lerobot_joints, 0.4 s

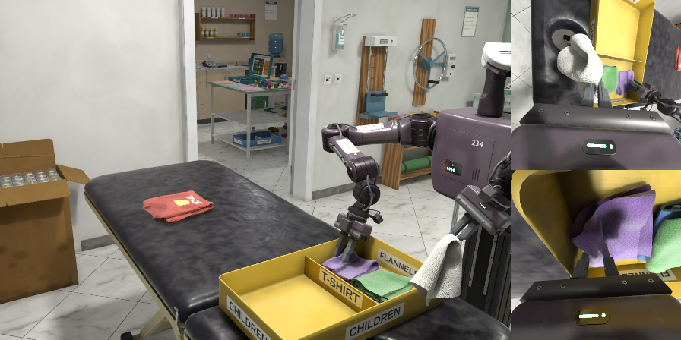R joints 80 41 -91 112 -74 -32 155, 495 -118 888, 41 3 -91, -3 100 2, 26. L joints 134 74 -115 116 -67 21 -34, 491 247 1104, 34 -40 -85, 3 -90 44, 7. Torso joints 721. Base. Camera 1370 848 1576, -48 -82 -31, -87 50 2
{"right_j1.pos": 79.9, "right_j2.pos": 40.8, "right_j3.pos": -91.4, "right_j4.pos": 112.1, "right_j5.pos": -74.4, "right_j6.pos": -32.3, "right_j7.pos": 155.2, "right_grip.pos": 23, "left_j1.pos": 134.0, "left_j2.pos": 74.2, "left_j3.pos": -115.3, "left_j4.pos": 116.2, "left_j5.pos": -67.4, "left_j6.pos": 20.7, "left_j7.pos": -34.3, "left_grip.pos": 6, "t1.pos": 720.7, "forward.pos": 0.0, "left.pos": 0.0, "turn_left.pos": 0.0}

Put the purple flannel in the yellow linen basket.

{"right_j1.pos": 82.8, "right_j2.pos": 40.9, "right_j3.pos": -91.7, "right_j4.pos": 113.9, "right_j5.pos": -76.4, "right_j6.pos": -30.1, "right_j7.pos": 157.8, "right_grip.pos": 23, "left_j1.pos": 133.8, "left_j2.pos": 74.3, "left_j3.pos": -115.4, "left_j4.pos": 116.4, "left_j5.pos": -67.1, "left_j6.pos": 20.3, "left_j7.pos": -34.3, "left_grip.pos": 5, "t1.pos": 723.8, "forward.pos": 0.1, "left.pos": 0.1, "turn_left.pos": 0.0}
